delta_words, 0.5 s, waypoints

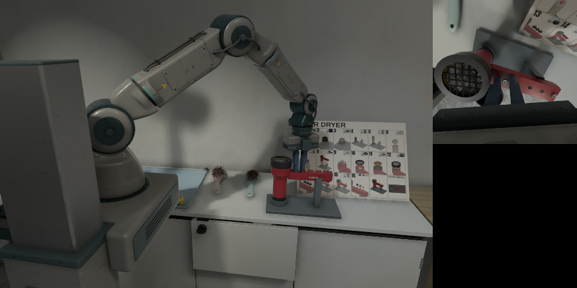R 279 404 975, 0 100 0, 98 0 22, 15. Base. Camera 557, -1 31 95, 100 2 0

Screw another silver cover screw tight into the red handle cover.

R right 0 ccw 64 tipright 1 B500500500
